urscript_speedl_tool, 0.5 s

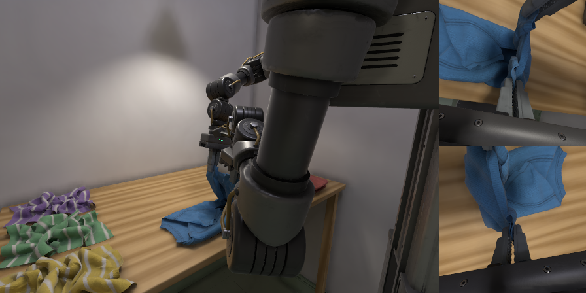R -23 240 742, -13 98 -17, -75 -21 -62, 6. L 51 237 643, -9 91 41, 75 -21 63, 4. Base. Camera 391, 0 21 98, 100 -2 0

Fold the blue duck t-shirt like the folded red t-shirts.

speedl(in_tool([-0.002, -0.036, -0.008, 0.00, 0.00, 0.08]), a=5) # right
rq_move(239) # right
speedl(in_tool([0.001, 0.026, 0.005, -0.02, -0.02, 0.07]), a=5) # left
rq_move(240) # left
set_base([0.000, 0.000, 0.059])
